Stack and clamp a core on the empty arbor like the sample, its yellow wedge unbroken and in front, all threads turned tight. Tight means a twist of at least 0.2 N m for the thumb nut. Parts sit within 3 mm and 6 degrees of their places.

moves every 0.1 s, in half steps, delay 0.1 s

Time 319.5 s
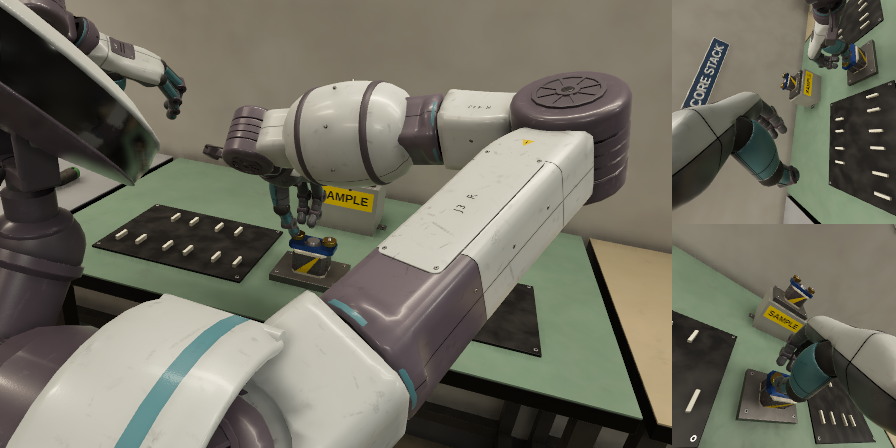C526 R491607478514598512548483586017t522540652i533578653m509577653e566531391 L415563494492582556409516463068t522486654i530398655m506398655e294558421

R502502499494464505500t499493502i501505501
R503502500495462504500
R502502499495462504500t499495501e534514466
R502500499492464503500
R499500498492464503500
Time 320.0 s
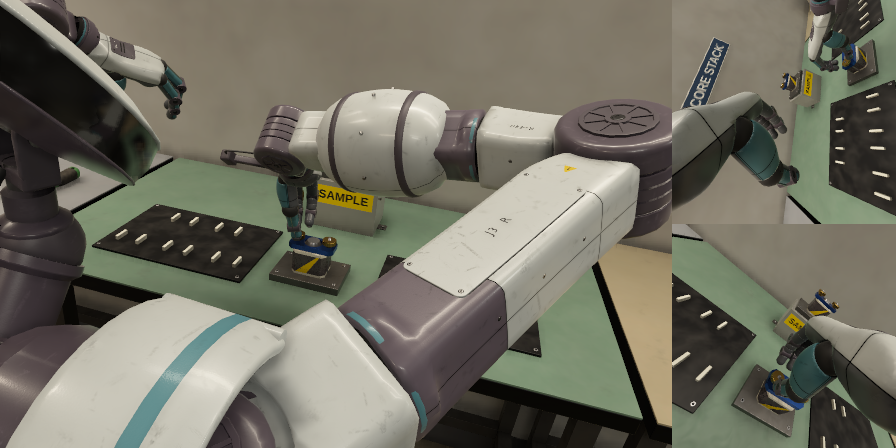C526 R491607478508599510517489598028t521533654i534582654m509582654e575535382 L415563494492582556409516463068t522486654i530398655m506398655e294558421

R500500500494464505500t500501499
R500502500495464504500e523512474
R502502499492464503500
R499502498492464503500
R500502500494464505500
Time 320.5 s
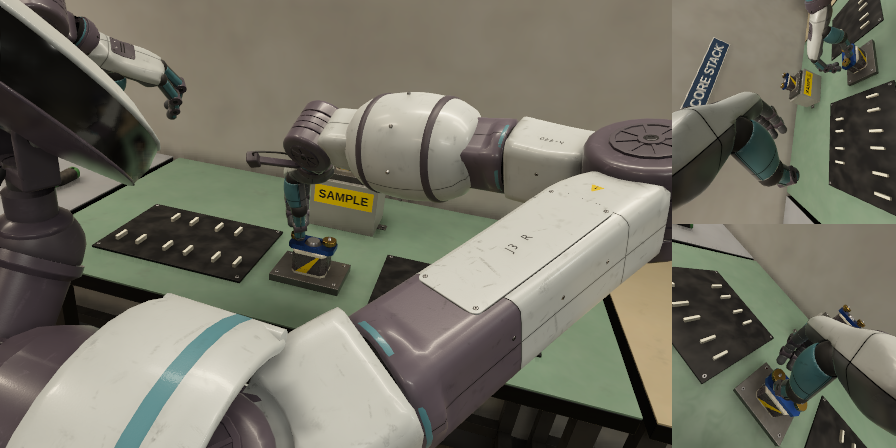C526 R491607478504600506484495599028t521534653i534582654m509582654e581538376 L415563494492582556409516463068t522486654i530398655m506398655e294558421

R500502500494464505500
R500502500492464503500e509512493
R500502500494466502500
R500504500495472504500
R500508500495478504500
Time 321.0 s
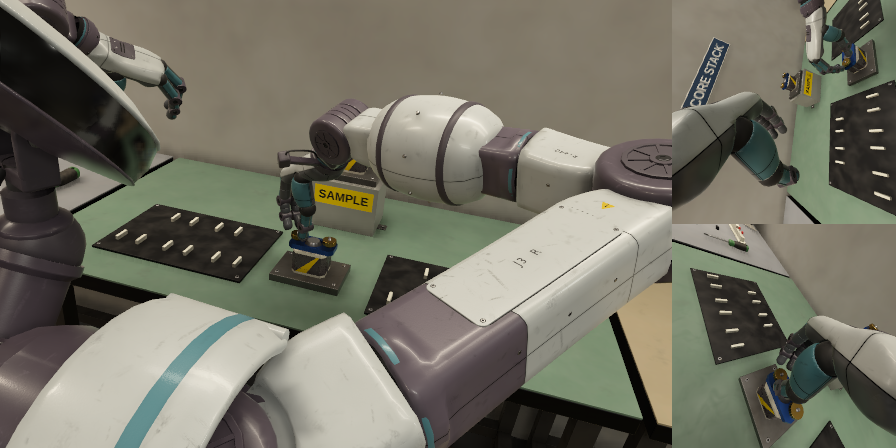C526 R491608477501600502454499589028t521534653i534582654m509582654e584543374 L415563494492582556409516463068t522486654i530398655m506398655e294558421

R500512500
R500512500498496501500
hold
hold
hold
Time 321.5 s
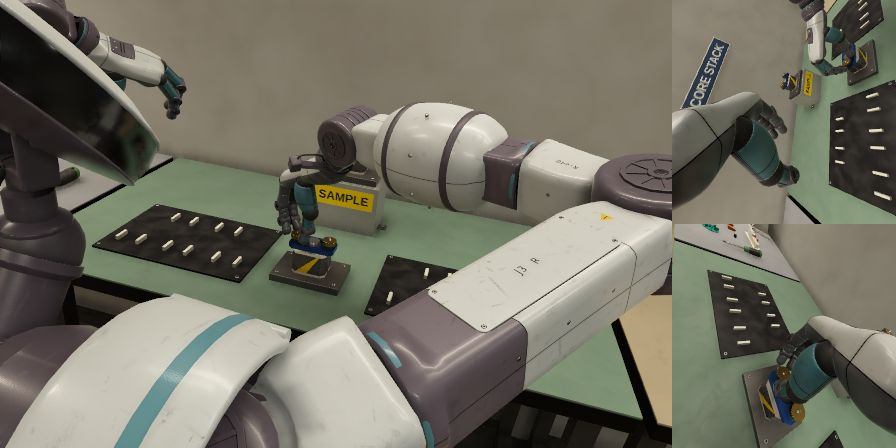C526 R491610477500600500447500585028t521534653i534582654m509582654e585546374 L415563494492582556409516463068t522486654i530398655m506398655e294558421

R502500499500498500500t500502500i500497500m500497500
R502502496t500506500i500496500m500496500
Rt500509500i500496500m500496500
Rt500503500i500495500m500499500
Rt500498500i500495500m500501500
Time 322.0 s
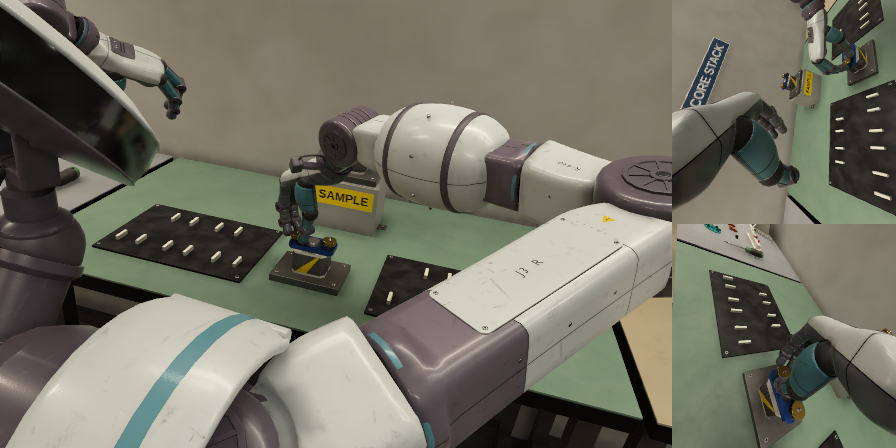C526 R491610477500600500447500585020t521539653i534578655m509579654e585547374 L415563494492582556409516463068t522486654i530398655m506398655e294558421

Rt501500500i499500500m500499500
Rt501512497i499497498m500494498
R502500499500504500500t502521494i499492497m499490496
R502500499500526500500t502520494i499491497m499490496
R500500500500548500500e487464503
R500498500502560499500t502519494i498491497m500489496
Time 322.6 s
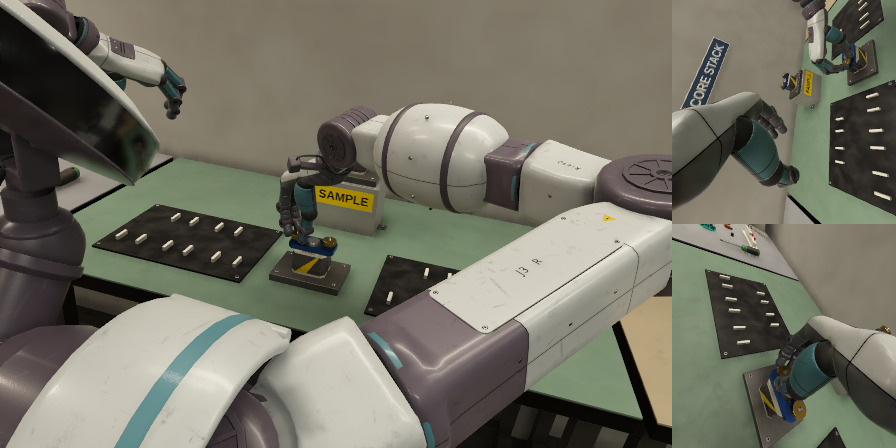C526 R491610477499600500453500588016t521541653i534576654m509579654e585546374 L415563494492582556409516463068t522486654i530398655m506398655e294558421

R498498501500564497500
R500498500500566497500t503522492i498489496m499488495e467466529
R500498500502566499500t504525491i498488496m499486494
R500498500502564499500t504526490e459466535
R503498500500562497500i497488496
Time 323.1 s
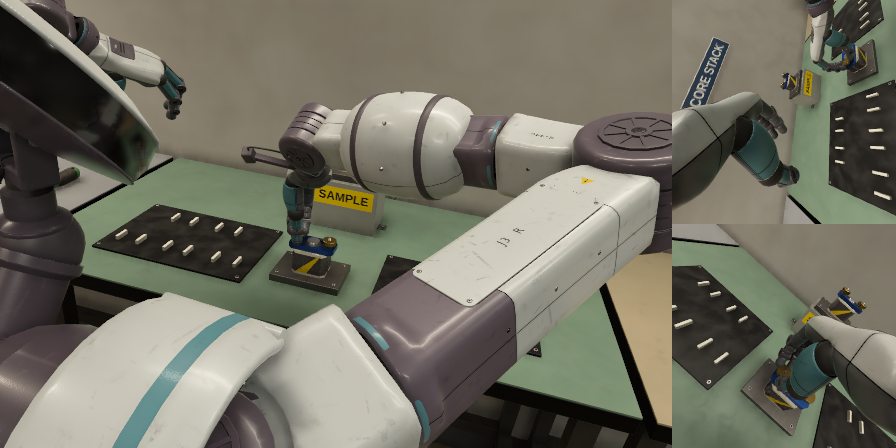C526 R490610477499600500508500600016t520541652i534575654m509579654e579537379 L415563494492582556409516463068t522486654i530398655m506398655e294558421

R503498500499556498500m499486494
R503498500499548498500e459478535
R503498500500530497500
hold
hold
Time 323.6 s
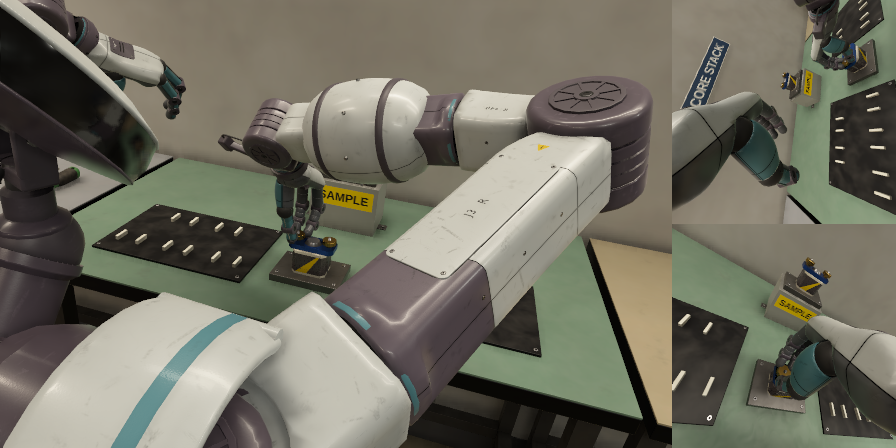C526 R490610477499600500550500587015t520541652i534575654m508578654e569531387 L415563494492582556409516463068t522486654i530398655m506398655e294558421

hold
Rt502513496i499494498m500493497
R506496498498498501500t500501500i500499500m500499500
Rt500499500i500501500m500501500
R503494498500492500500
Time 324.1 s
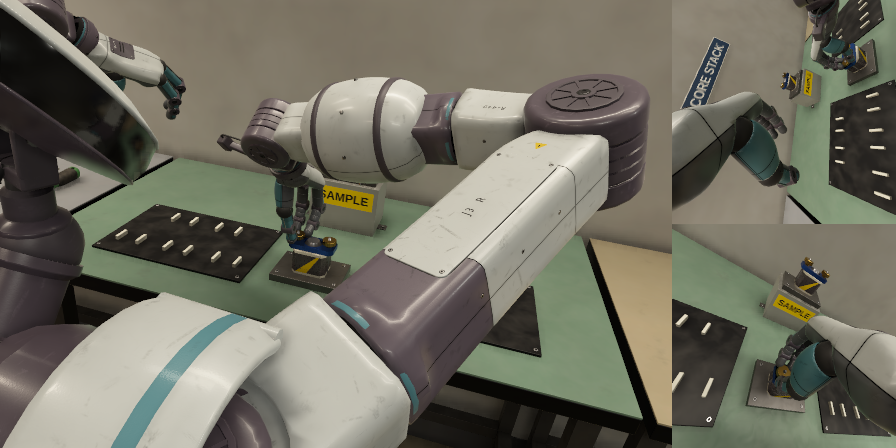C526 R490610477500600500550500587018t521540653i534576654m509579654e569531387 L415563494492582556409516463068t522486654i530398655m506398655e294558421

R502496499500460500500t499500500i499501500m500501500e530510471
R500498497498424501500m500502500
R503500498498410501500t500498499i500502499m500503500e562540443
R503500498500410503500i500502499
R500502500500416503500m500501500e541540462
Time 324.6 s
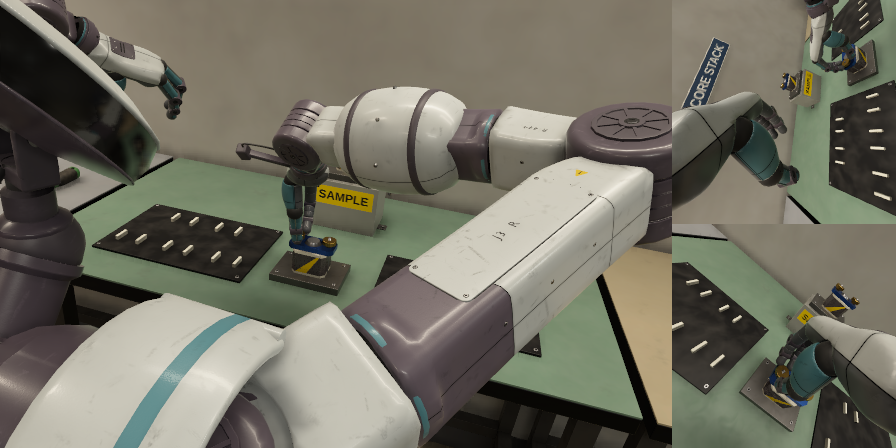C526 R491609477501600499502501600023t520538653i534580654m508582654e578535379 L415563494492582556409516463068t522486654i530398655m506398655e294558421

R498502501500424503500m500499500
R498502501500430503500
R500502500501450504500t500499501
R500500500501476504500i500500501e509518495
R500500500t501499501
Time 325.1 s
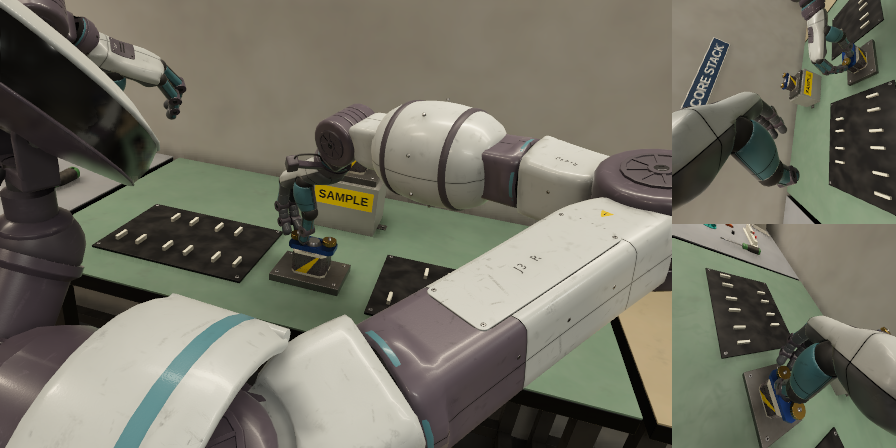C526 R491610477500600500448500585025t520536652i534581654m508581654e585545374 L415563494492582556409516463068t522486654i530398655m506398655e294558421

Rt501499500i500501500
Rt501499500i500501500m501501500
hold
Rt500502500i500498500m500498500
R500500503t500504500i500495500m500496500
R501502504m500496500
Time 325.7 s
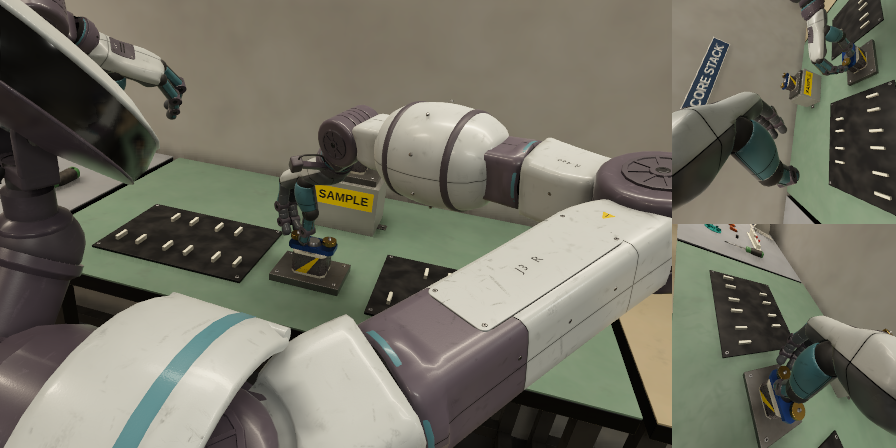C526 R491610477500600500447500585026t521535653i534581654m509582654e585546374 L415563494492582556409516463068t522486654i530398655m506398655e294558421

Rt500504500i500496500m500495500
R501500502t500499500i500495500m500500501
Rt500501500i500499500m500499500
Rt501513496i499495498m499494497
Rt502522494i498492497m499490496
R500500500500508500500t502520494m499492496
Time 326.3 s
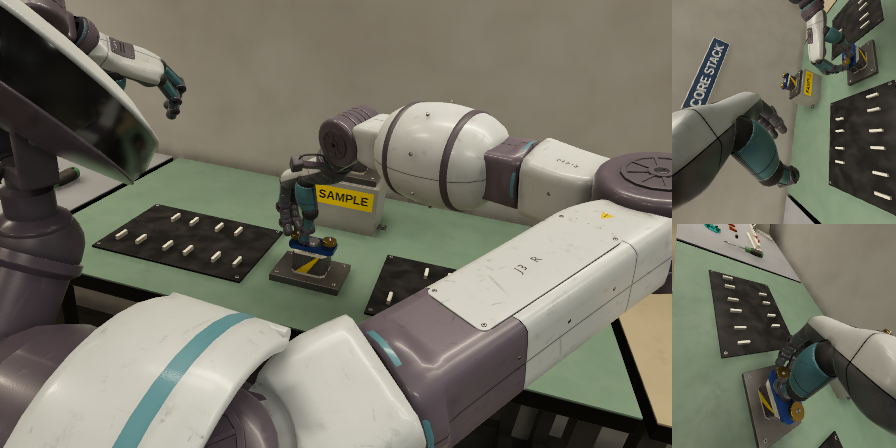C526 R491610477500600500447500585019t521537653i534576655m509577654e585546374 L415563494492582556409516463068t522486654i530398655m506398655e294558421

R500500500500530500500t502521493i498491497m500492496
R500500500502550499500t502522492i498490496m500491496e486460501
R500498500502562499500m500490496
R498498501502566499500
R500498503502566499500t506521493e465466530
